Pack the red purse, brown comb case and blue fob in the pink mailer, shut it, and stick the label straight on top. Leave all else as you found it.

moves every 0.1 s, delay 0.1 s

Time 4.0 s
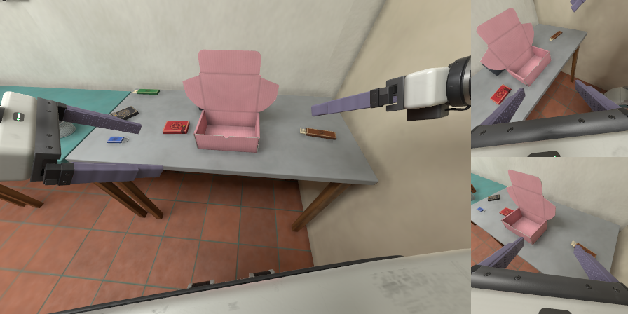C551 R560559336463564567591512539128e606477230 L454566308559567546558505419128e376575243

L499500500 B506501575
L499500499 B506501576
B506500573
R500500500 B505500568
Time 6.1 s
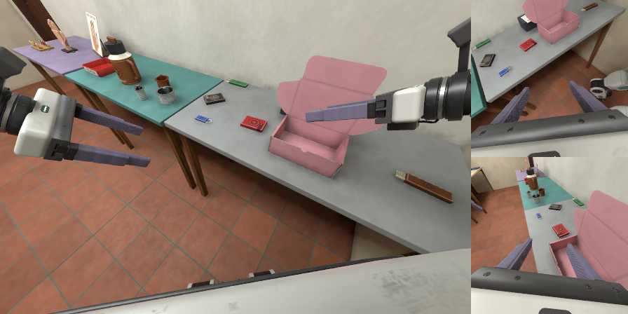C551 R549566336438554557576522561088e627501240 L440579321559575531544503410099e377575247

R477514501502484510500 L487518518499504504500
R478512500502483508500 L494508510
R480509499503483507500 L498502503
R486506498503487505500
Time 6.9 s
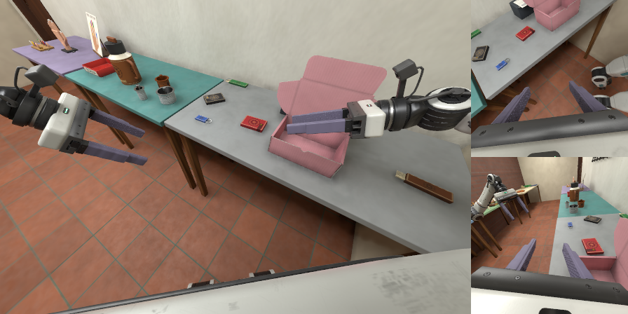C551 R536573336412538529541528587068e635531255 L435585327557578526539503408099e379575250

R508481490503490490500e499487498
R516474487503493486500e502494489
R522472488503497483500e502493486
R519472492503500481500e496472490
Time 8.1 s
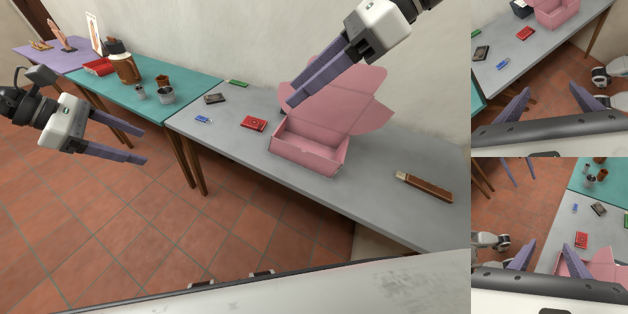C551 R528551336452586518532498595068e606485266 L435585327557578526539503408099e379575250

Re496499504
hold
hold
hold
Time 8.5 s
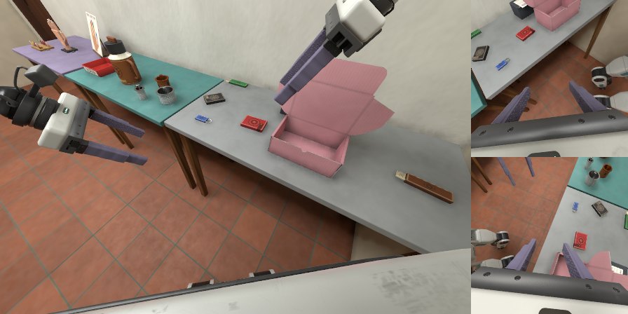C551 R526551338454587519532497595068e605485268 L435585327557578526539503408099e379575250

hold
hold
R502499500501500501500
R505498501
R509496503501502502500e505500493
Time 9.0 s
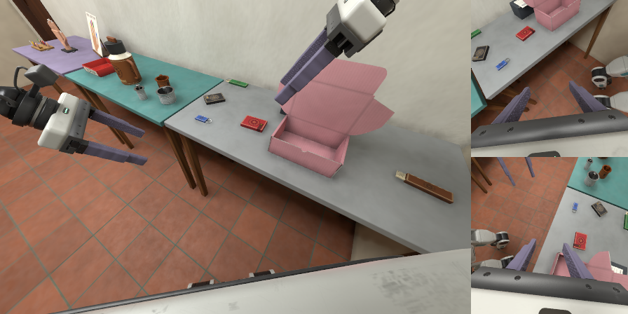C551 R527551338453586519532496595068e606486267 L435585327557578526539503408099e379575250

R512494504501503503500e506499489
R516492504502503504500e510501487
R520491504503504505500e513504484
R522490504503505506500e514505482
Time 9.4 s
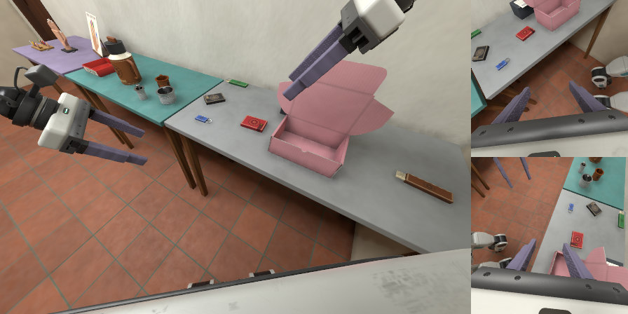C551 R532548339450583523536496593068e610486261 L435586327557578526539503408099e379575250

R524489504503505506500e515507481
R526488504503506508500e517509480
R527489503503506509500e519512478
R526489501504505510500e519516477
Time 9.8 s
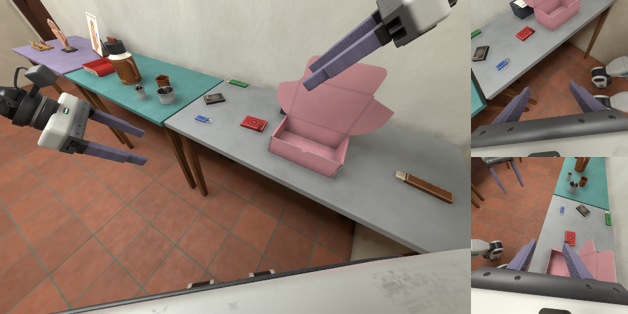C551 R543543341443576532545496589068e618491252 L435586327557578526539503408099e379575250

R525490500504505512500e519519477
R523491500504504513500e519521478
R520493500504504514500e519525481
R516495499504503515500e519529483
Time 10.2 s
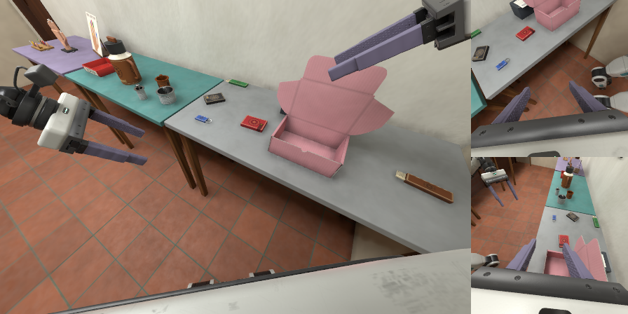C551 R554538341432562540551500586068e627500243 L435585327557578526539503408099e379575250

R511496498504502515500e518532486
R506497498504500516500e516533490
R500498499505499516500e514536495
R494498499504498516500
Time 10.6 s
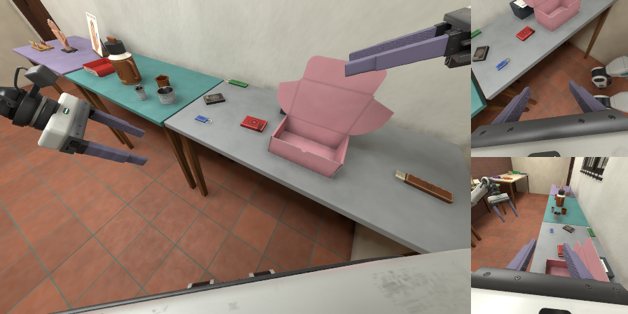C551 R558537340421541545552507585068e634516238 L435585327557578526539503408099e379575250

R487498498504496516500e509535505
R481498498504495516500e507535510
R475497497504494515500e505535514
R470496496504493514500e502530519
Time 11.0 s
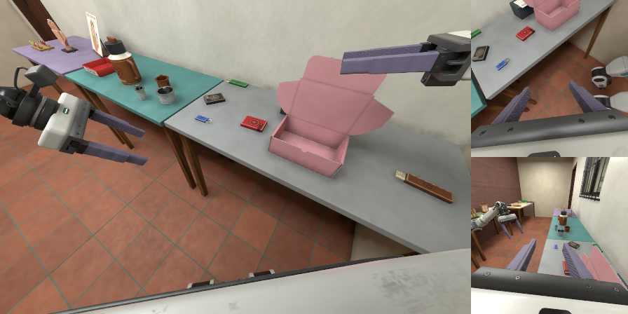C551 R551536340411517542544513589068e637531242 L435585327557578526539503408099e379575250

R466495495503492512500e500525523
R462495494503491510500
R460494491503490509500
R459495489503490508500e494512528 Le500499500
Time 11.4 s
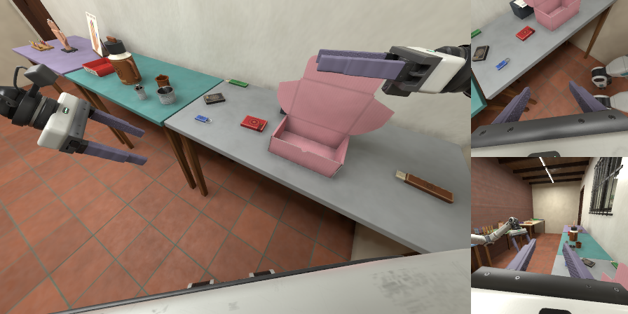C551 R536533337405499530529515594068e636541253 L435585327557578526539503408099e379575250

R459495487503490506500e493506528
R455494483504489504500e491502531
R457498483503490502500e490499529
R463499483503492501500e490495525 Le501503500
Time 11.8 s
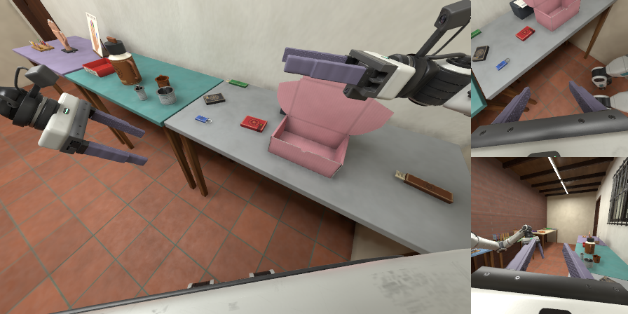C551 R518532331402491515514512598068e632543265 L435586327557578526539503408099e379575250

R466500483503492499500e490493523
R469502483502493498500e490491521 Le500500500
R472504484502493498500e490489518 Le499500500
R476504485503494497500e490488516
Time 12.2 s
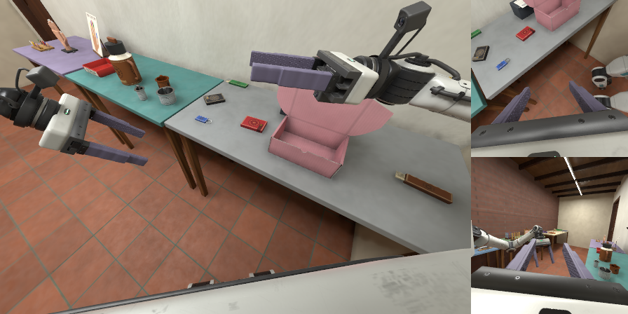C551 R503532323400491503502508600068e627539275 L435586327557578526539503408099e379576250

R480504487503495497500e492490513
R483505488502496497500e492489511
R486506490501497497500e493489509
R489505492501498498500e495492506
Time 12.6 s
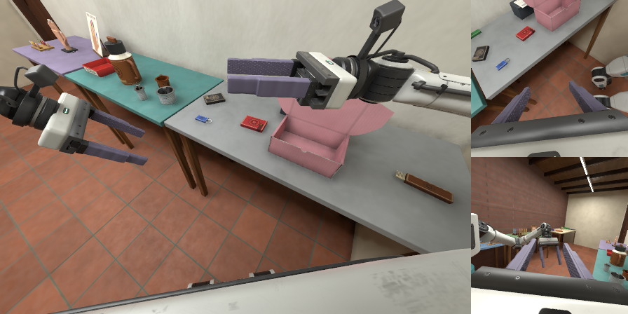C551 R494534318400496495495504600068e624534280 L435585327557578526539503408099e379575250

R492504494502498498500e496494505
R495503496e496495504
R497501498500499499500
hold
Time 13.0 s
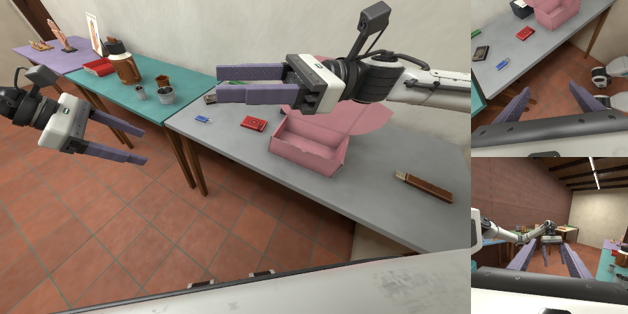C551 R491535316400498493493503600068e622532281 L435585327557578526539503408099e379575250

hold
hold
Re502505499
Re502514500
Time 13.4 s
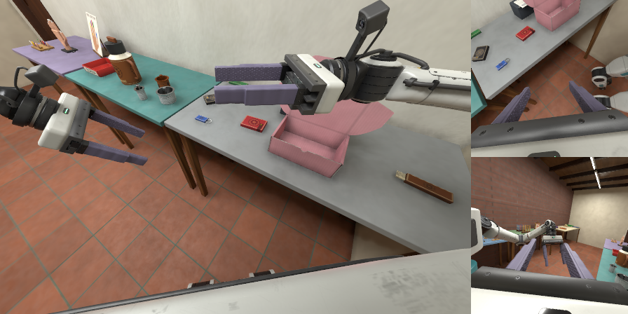C551 R491535315400499492492503600068e622532281 L435585327557578526539503408099e379575250

Re501518501
Re501518501
Re500519500 Le500500500
Re499519500
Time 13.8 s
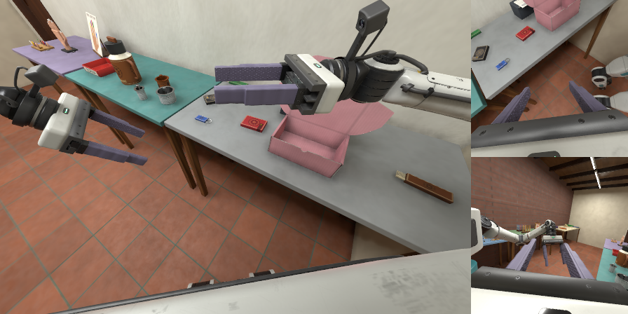C551 R491535315400499492492503600068e623540282 L435585327557578526539503408099e379575250

Re498521501
Re498520501
Re497520501
R500500500e496521501
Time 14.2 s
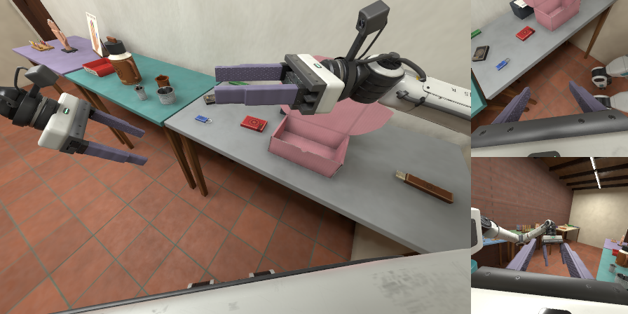C551 R491535315400499492492503600068e622548282 L435585327557578526539503408099e379575250

Re495521501
Re494522501
Re493523501
Re491526501
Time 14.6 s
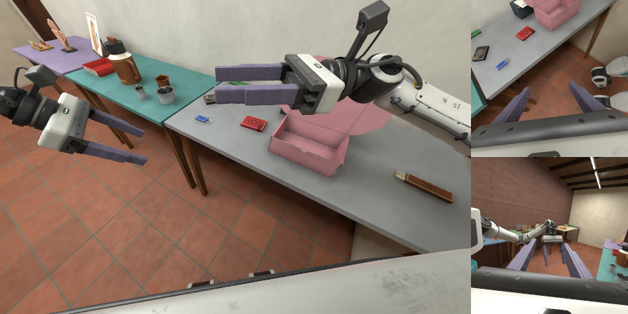C551 R491535315400499492492503600068e619558282 L435585327557578526539503408099e379575250

Re490526501
Re488526501
R500500500e491519500
Re496509500
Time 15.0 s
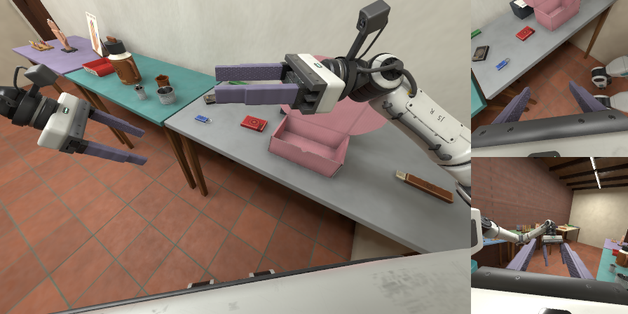C551 R491535315400499492492503600068e615568283 L435585327557578526539503408099e379575250

hold
hold
hold
B501500500
B509500500
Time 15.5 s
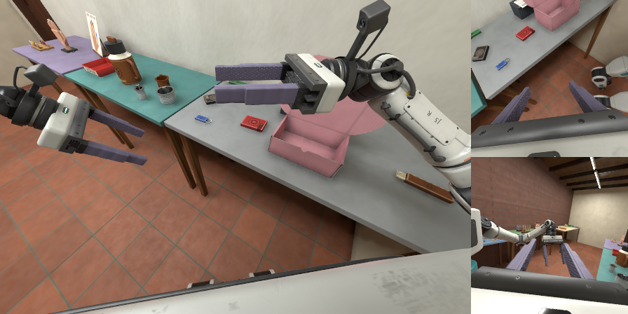C551 R491535315400499492492503600068e615569283 L435585327557578526539503408099e379575250

B524500499
L500501502500500500500 B539500499
B548500499
B547500500
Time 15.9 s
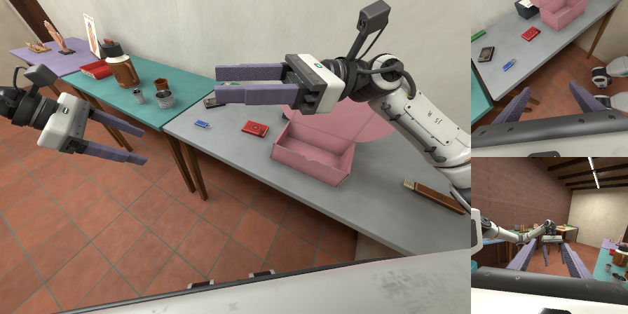C551 R491535315400499493493503600068e615569283 L435585327557578527539503408099e379575250

B538500500
B522500500
L500499498 B506500497
B498500490
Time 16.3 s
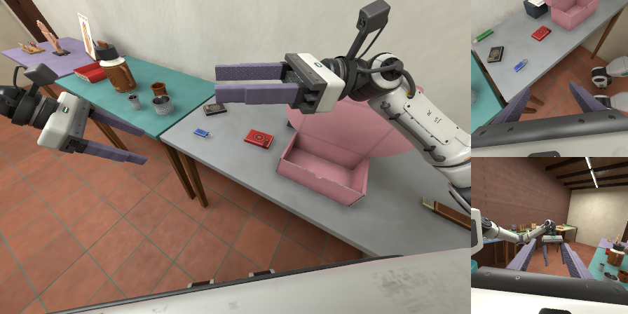C551 R491535315400499492492503600068e615569282 L436585327557578526539503408099e379575250

B498500478
B499500466
L501501502 B500500455
R501500499 B500500445
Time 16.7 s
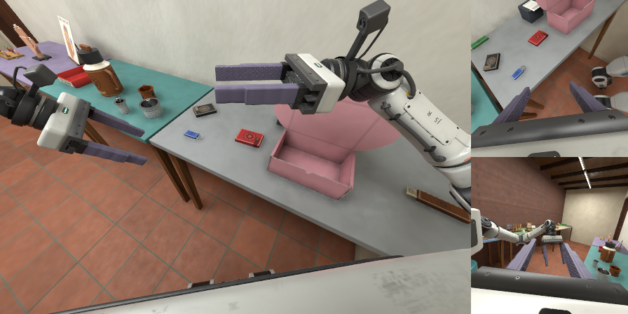C551 R491535315400499492492503600068e615569283 L436585327557578527539503408099e379575250

R501500500 B501500437
L501500500 B501500430
R501500500 B500500426
B500500424
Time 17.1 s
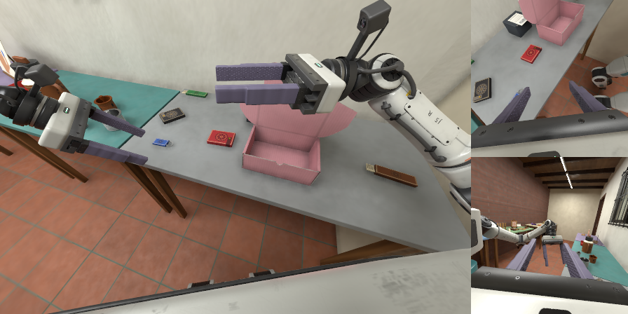C551 R492535315400499492492503600068e615569282 L436585327557578526539503408099e379575250

B500500424
L500500501 B500500426
B500500429
B500500435
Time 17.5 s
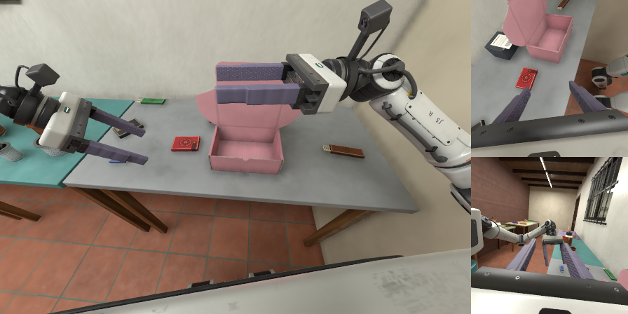C551 R492535315400499492492503600068e615569282 L436585327557578526539503408099e379575251

B500500443
R499500500 L499500499 B500500452
B500500462
B500500474
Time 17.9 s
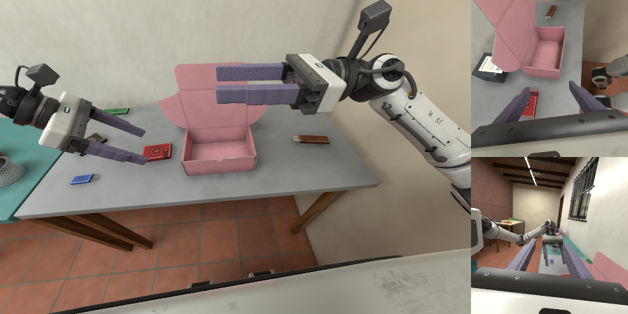C551 R492535315400499492492503600068e615569283 L436585327557578526539503408099e379575250

R499500500 L499500500 B500500487
R498500500 L498500499
hold
L500500500
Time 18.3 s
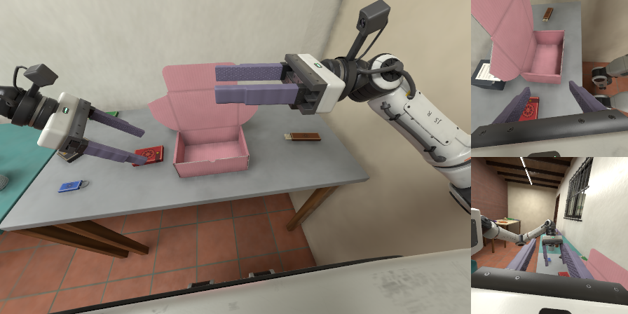C551 R491535315400499492492503600068e615569283 L435585327557578527539503408099e379575250

hold
hold
hold
R508506506500500498500 L493506507499501501500
R516513513500500495500 L485512515499503502500
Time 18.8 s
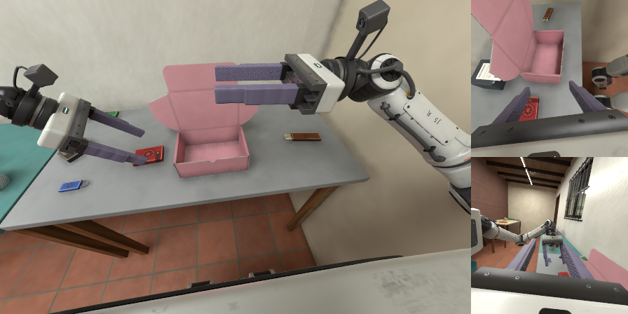C551 R491535316400499492492503600068e615569282 L435585327557578526539503408099e379575251

R524522522500499490500 L476517524498504502500
R529529528501498487500 L469521530498505503500
R532534530501498485500 L467525532498505504500
R533537529501498484500 L469527531498505504500
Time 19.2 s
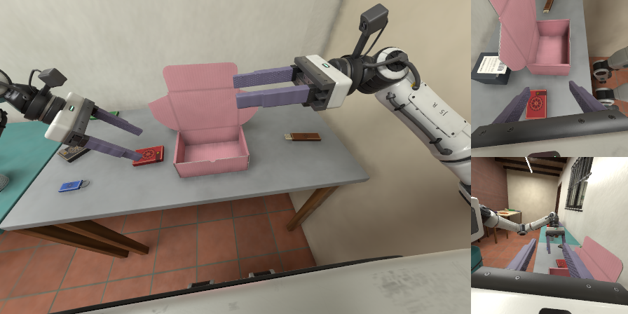C551 R503546326401514491491503600068e617565282 L424593338556581520532501405099e383572259

R534538527501499483500 L479527522498505504500
R535539526501500483500 L491524513499503504500
R536538526501501482500 L498514506500501503500
R537537526502501482500 L500504502500500501500
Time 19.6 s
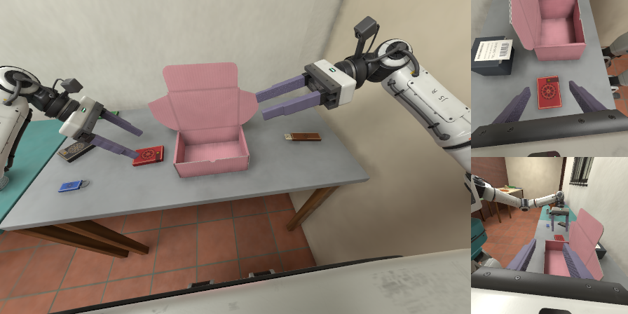C551 R518562338408538490491504599068e616561284 L417604346553584514526500403099e386570265

R538536525502501482500 L500500500
R540535525502502482500
R541533526502502483500
R542531526502502484500
